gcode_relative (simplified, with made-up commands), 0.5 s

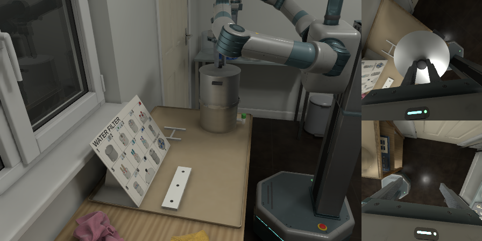R 526 -470 404, 0 0 -100, 0 -100 0, 128. L 536 87 352, 0 0 -100, -73 -69 0, 32. Base. Camera 363 1464 790, 24 -84 -48, -97 -25 -3

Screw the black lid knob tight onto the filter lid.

T2 G91 G1 X-0.4 Y-0.7 Z1.1 A0.0 B0.1 C-0.1 S47.0
